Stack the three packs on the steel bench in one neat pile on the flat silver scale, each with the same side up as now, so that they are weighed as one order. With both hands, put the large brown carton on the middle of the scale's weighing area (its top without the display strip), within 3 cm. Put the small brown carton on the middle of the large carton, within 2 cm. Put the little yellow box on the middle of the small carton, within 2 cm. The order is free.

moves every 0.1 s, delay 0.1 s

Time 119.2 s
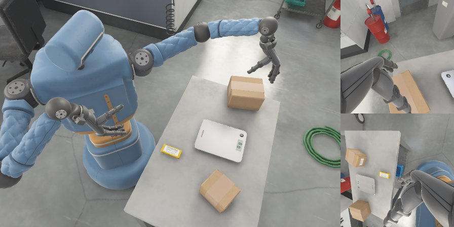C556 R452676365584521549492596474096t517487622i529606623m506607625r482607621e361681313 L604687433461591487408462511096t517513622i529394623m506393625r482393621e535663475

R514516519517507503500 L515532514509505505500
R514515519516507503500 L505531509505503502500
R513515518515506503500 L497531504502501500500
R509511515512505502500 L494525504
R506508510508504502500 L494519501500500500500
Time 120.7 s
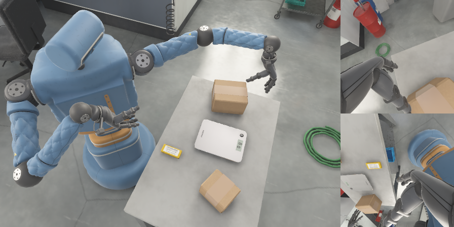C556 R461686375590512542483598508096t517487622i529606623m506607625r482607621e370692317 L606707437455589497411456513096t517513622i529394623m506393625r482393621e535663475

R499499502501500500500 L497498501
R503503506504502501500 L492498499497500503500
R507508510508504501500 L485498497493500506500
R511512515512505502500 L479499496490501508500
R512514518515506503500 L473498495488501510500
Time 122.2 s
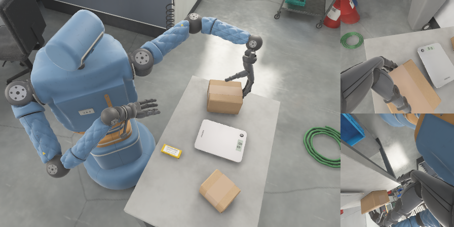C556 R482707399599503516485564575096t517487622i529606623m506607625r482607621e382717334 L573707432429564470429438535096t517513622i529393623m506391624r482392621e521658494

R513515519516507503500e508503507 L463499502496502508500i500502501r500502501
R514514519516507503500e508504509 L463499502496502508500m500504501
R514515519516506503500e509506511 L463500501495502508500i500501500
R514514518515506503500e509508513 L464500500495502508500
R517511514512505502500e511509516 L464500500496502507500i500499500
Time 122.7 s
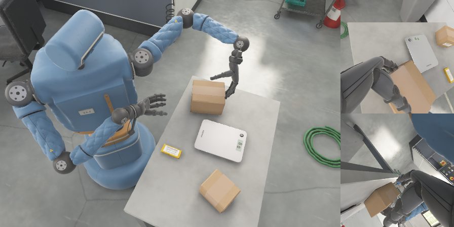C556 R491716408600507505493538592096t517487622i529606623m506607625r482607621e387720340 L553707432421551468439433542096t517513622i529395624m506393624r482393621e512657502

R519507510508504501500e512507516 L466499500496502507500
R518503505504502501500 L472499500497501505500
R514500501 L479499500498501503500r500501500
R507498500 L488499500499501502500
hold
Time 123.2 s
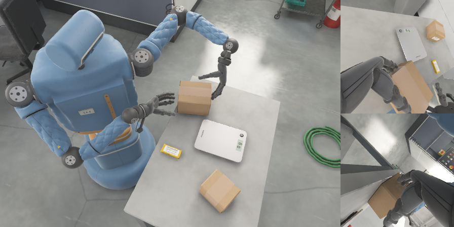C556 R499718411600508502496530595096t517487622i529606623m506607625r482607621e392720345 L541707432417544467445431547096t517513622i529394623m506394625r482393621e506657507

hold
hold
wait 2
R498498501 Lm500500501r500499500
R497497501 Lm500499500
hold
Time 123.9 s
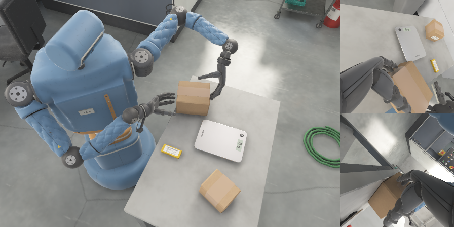C556 R499718411600508502496530595096t517487622i529606623m506607625r482607621e392721345 L541707432416544467446430547096t517513622i529394623m506394625r482393621e506657507

hold
hold
R501499505500502499500
R503500508500505499500
R504499509500505499500 L498499501
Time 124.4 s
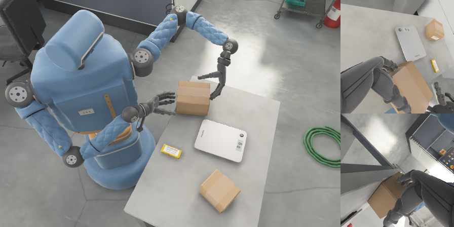C556 R500718412600507498499530595096t517487622i529606623m506607625r482607621e393724349 L541707432416544467446430547096t517513622i529394623m506393625r482393621e506657507

R505499507500504500500 L496499501500501500500
R506499503500503500500e507498506 L493498501500504500500
R508498500e508491498 L491498501500505500500e502505500
R512497498e510487497 L487498502500505501500r500502500
R514493498e512486499 L484495503r500504501
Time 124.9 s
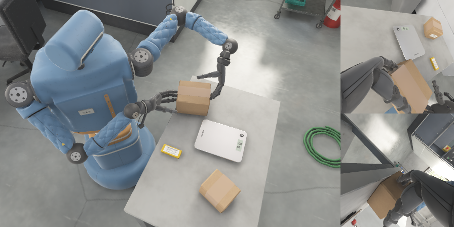C556 R502718414600508497501530595096t517487622i529606623m506610623r482607621e395722350 L539706432416545471446432549096t517513622i529391622m506387623r481388619e505658507

R512482497e514484498 L484483502i500504501m500508502r501507502
R510470497m500493504e515478495 L486472501i499507503m500512503
R507465496m500488504e514476495 L488469500500503504500i499509503m500516504r501512504
R507471496i499495502m500486505r500497501e511480497 L488475500i499510504m500518504r502516506
R508482496i499494502m500484505r500496501 L489485500i499510504m500519504r502518506
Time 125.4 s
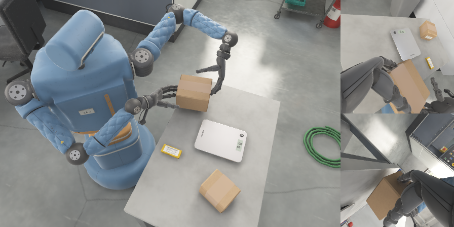C556 R503707415600509499498531595096t517487622i529610622m506617622r482609620e401708344 L538695433417547471445433550096t517513622i530389621m506384622r481384617e503655508

Ri499493503m500482505 Li499511504m500520504r502517505
Ri499493503m500480505r500496501 Li499511504m500521504r502518505
Ri499493503m500479505 Lm500521504r502519505
Rm500477505r500496502 Li499510503m500522504r502519505
Ri499494502m500476504 Lm500522504r502520505
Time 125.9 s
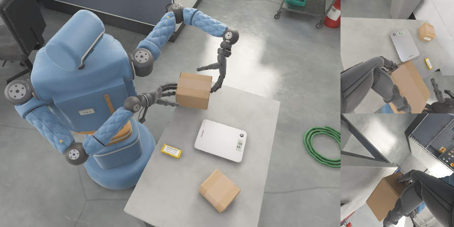C556 R503706415600509500497531595096t517487622i529607623m506614623r482607621e401707343 L538694433417547471445433550096t517513622i529394623m506389624r482389619e503655508

Rm500476504 Lm500522503r502520505
Rm500475504
Rm500475504 Lm500521502r502519505
Rm500474504 Lm500521502
Rm500474504r500500499 Li499506502m500522502
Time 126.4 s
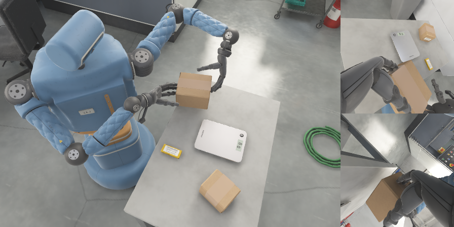C556 R503706416600509501497531595096t517487622i529604624m506611624r482604622e401706343 L539694433417548471444434550096t517513622i529395624m506391624r482392621e503655508

Ri500498501m500474504r500501499 Lr502519504
Ri500499500m500474503r500502499
R514496488i500501500m500474503r500502500e504504507 L488499495i499506501m500522502r502519504
R518495479m500474503r500502500e504494500 L492498485
R523495468501510498500i500504499m500475503e503489496 L497498472500505507500i499505501m500522502
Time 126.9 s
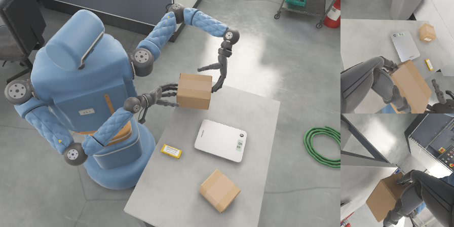C556 R504706413600509501497531595096t517487622i529601625m506606624r482607621e401703341 L540694430417548471444434549096t517513622i529395623m506392624r482393621e505655506

R527495458500511498500i500504498e502489496 L502498462500507507500i499507502m500523502
R530495453500512498500i500504499m500479503e502490497 L505498455501507507500i499508503
R531494450500512498500m500483503e503489499 L505498451500508507500i499510503
R531493450501511499500m500489504e504491501 L505498450500508507500
R531493451501511499500m500497503e507487502 L505497449500508507500i499512503r501513502
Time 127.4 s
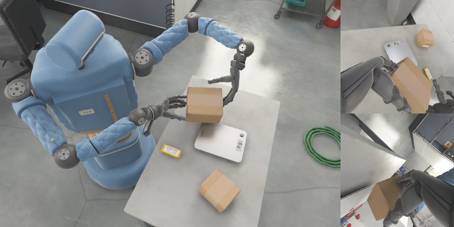C556 R513705391599509492505531595091t517487622i529606623m506583624r482607621e399690334 L552693407416548477447433552096t517513622i529391622m506392624r483399623e526659489

R532495451500510498500m500505504e509488505 L505498449500509506500i499514504m500524502r501510501
R532496450500510498500m500512504e510497509 L505501449499509506500i498516504r501508501
R530499452500509499500m500516504e511512513 L503505452499508507500i498517504r501507501
R528504457501508499500m500520504r500499500 L500510458499508507500i498518505r500505501
R524508467m500523503 L495512469i498518505r500504501
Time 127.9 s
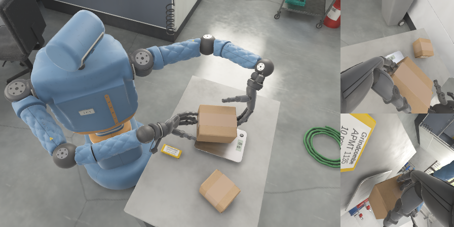C556 R524708369599509485511531594095t517487622i529606623m506591624r482607621e400693335 L563696382414548482450433555096t517513622i529393623m506392624r482398622e541672462

R519509478m500521501e513509516 L489511481r500504501
R515507485m500510500e512501512 L486510491i499513503m500523502
R512505486m500496503e509500510 L488510496r501508502
R510505487i499495502r501492503e508500509 L487509497m500521502r501508502
R509505488i499493503m500491504r501491503
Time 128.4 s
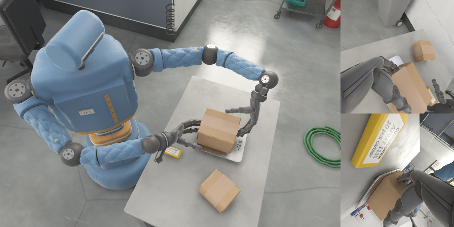C556 R527712365599508487510529595096t517487622i530612621m506621623r481612619e402697339 L565702376414548482452434557096t517513622i528400625m506395625r482393621e542675456

Ri499492503m500489504r501491503 Lm500520502
Ri499491504m500487504r501490503
Ri499490504m500485504r501490503 Lm500520502
R503503490i499490504m500483504r501490503 L490500499
R495502493497509498500i499491503m500482503 L498499496m500519502
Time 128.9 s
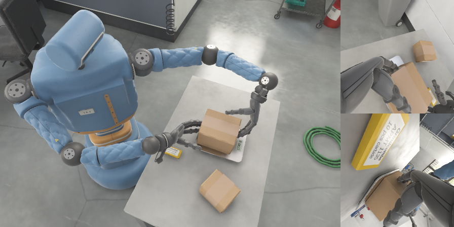C556 R527713365599509486511528595096t517487622i529607623m506616624r482607621e402698339 L565703376414547483452433557096t517513622i528400625m506395625r482394621e542676455

R486498494i499492503m500481502 L503493491501503504500
R478489495m500482501 L505481487500500500500i500505501m500514501r500503501
R471479496498503499500i500503499r500504499e482458475 L501471484499496495500i500497499m500506500r500495499
R467472494496500500500i501506498m500505499r499506498e476472477 L493465483498491490500i501489498m500491499r499493498
R466473492493498500500i501506498m500510499e472492480 L487467481500488489500i501488497m500484498r499494498
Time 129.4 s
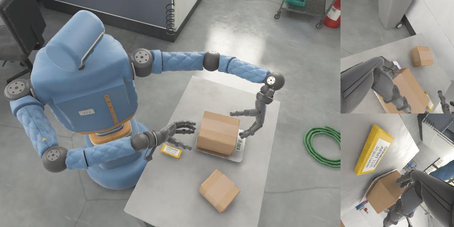C556 R514706362598507481516533593095t517487622i529602625m506597626r482604622e392682326 L567693368418552478445437555090t517513622i528403626m506410627r482397622e543675449

R465479492490496499500i500504499m500510499r500503499e471498483 L486475481502486490500i501491498m500484498
R465487493488495499500i500502499 L487484480503485491500m500490498
R466491495486494499500r500501500 L487490480503485492500i500496499m500495499r500499500
R466494496485493499500m500501500 L487493480504485492500
R466494495485493499500 L487494480504485492500
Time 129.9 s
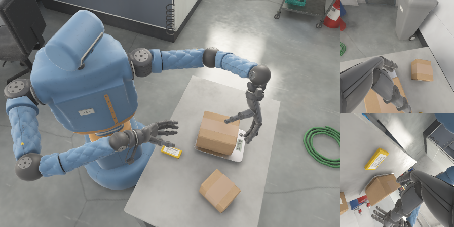C556 R496699358599501490508553584096t517487622i529602625m506607625r482607621e376677317 L561685356437567462423446533096t517513622i529395624m506393625r482393621e543673449

R466493495485494498500 L487495479504485492500
R466494496485494499500 L486497479504485493500
R466494495485494499500 L486498479504484493500
R466493495486493499500 L487500480504484492500
R466493495486493499500 L487501480504485492500
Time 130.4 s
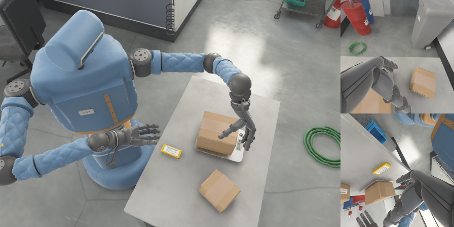C556 R478696355600497502500575566096t517487622i529602625m506607625r482607621e359672313 L556685344460578452410457504096t517513622i529395624m506393625r482393621e544674438

R467494495485493499500e471490497 L487503480504485492500
R467494495485494499500 L487504479504485492500e496497467
R467493495485494499500 L487505479505485492500
R466493495485493499500 L487505480504484492500
R466494495486493499500 L487508480504484492500
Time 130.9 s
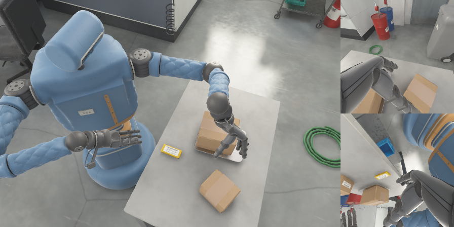C556 R460693352599498516495591542096t517487622i529602625m506607625r482607621e342666312 L550688332487586451408472474096t517513622i529395624m506393625r482393621e541673420

R467494495486494498500 L487509481504485492500
R467493495485494498500 L487510481504485492500e486495464
R467492495485493499500 L488510481505485492500e483491463
R467493495485493499500 L488511481505485492500e480489462
R468494495486494499500 L488512482504485492500e479486465
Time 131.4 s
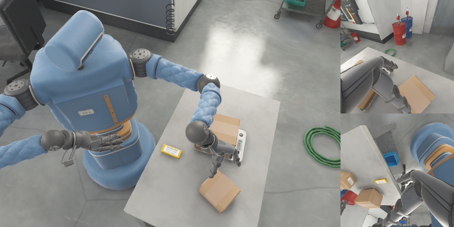C556 R442690349596501528494599515096t517487622i529602625m506607625r482607621e323664316 L545695321514590460416488446096t517513622i529395624m506393625r482393621e533669400

R469494495486494499500 L490511483503486492500e477484467
R474494496488495499500 L492509486503488494500e477487470
R481495498491496499500 L493506491502491496500e481492477
R489497500495498500500 L496504495501495497500e487496484
hold
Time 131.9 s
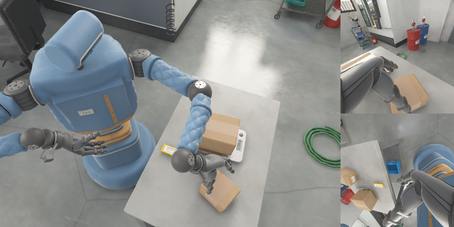C556 R429688347594506535495600495096t517487622i529602625m506607625r482607621e311664321 L542700315531590468428500430096t517513622i529395624m506393625r482393621e524663388

L500499501500500500500
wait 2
L499499501
hold
L499500502
R501499501
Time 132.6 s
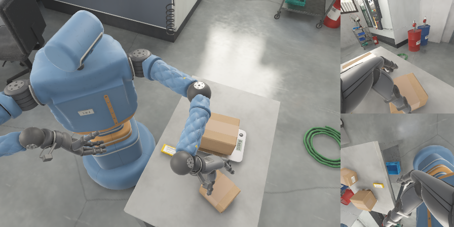C556 R429688347594506535495600495096t517487622i529602625m506607625r482607621e311664321 L542701314531590469428500430096t517513622i529395624m506393625r482393621e524663388

L500499502
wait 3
Lt500502499i501495498m500499499
Lt500510495i501487493m500493496r500496498
Lt500517490i502481488m500484490r499489494
Lt500519487i502481486m500483488r498481487
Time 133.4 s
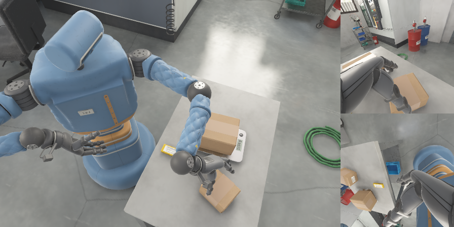C556 R430688347594506535495600495096t517487622i529602625m506607625r482607621e311664321 L542701315531590469428500430096t517519619i530389621m506389622r482391620e524663388

Lt500514490i502485487m500484488r498481486
Lt500509493
Lm500494495r499494494
hold
hold
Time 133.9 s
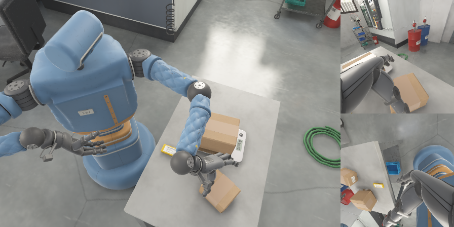C556 R430688347594506535495600495096t517487622i529602625m506607625r482607621e311664321 L542701315531590469428500430096t517537607i532370607m506370608r480370605e524663388

hold
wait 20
L501507500t500499501i500503503m500502502r500502502
L502515498t500494505i499509507m500508507r501507507
L503521497500501500500t500490509i498513510m500512510r501511510
L503521497t500490508i499507505m500511509r501511508
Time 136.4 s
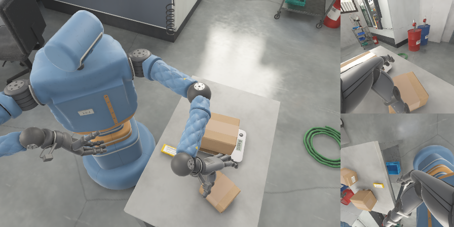C556 R430688347594506535495600495096t517487622i529602625m506607625r482607621e311664321 L543705314530590469428500430096t517534610i531375611m506374612r480373608e524667387

L503518498t500494504i499505504m500505504r501507504
L502514499t500497502m500503502r500503502
L501511499t500498501i500502502
L501509500t500499500
L500504500t500499500
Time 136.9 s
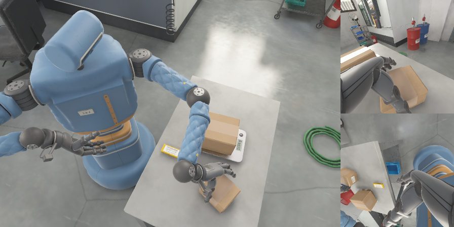C556 R430688347594506535495600495096t517487622i529602625m506607625r482607621e311664321 L544715312530590468428500431096t517525617i530383617m506382618r481382615e523671386

Lt500501500i500503501m500501500
Lt500500499i500501500m500499500
hold
Lt500501499m500499500
hold
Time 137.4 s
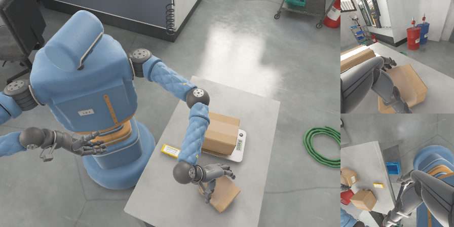C556 R430688347594506535495600495096t517487622i529602625m506607625r482607621e311664321 L544715312530590468428500431096t517523617i530384617m506382619r481382615e523671386

Lt500495503i500504503m500506504r501506503
Lt500495502m500506503
Lt500497501i499505503m500506503r501505503
Li499507504m500506503r500504503
Lt500499500m500505503r500504502
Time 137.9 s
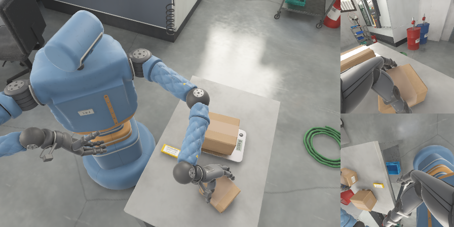C556 R430688347594506535495600495096t517487622i529602625m506607625r482607621e311664321 L544715312530590468428500431096t517519618i530389621m506389622r482388619e523671386

Lt500498501i499506503m500505502r500505503
Lt500496503m500505501r500505502
Li500501500m500505500r500504501
Lt500495502m500505500r500500499
Lt500493502m500505500r500499500
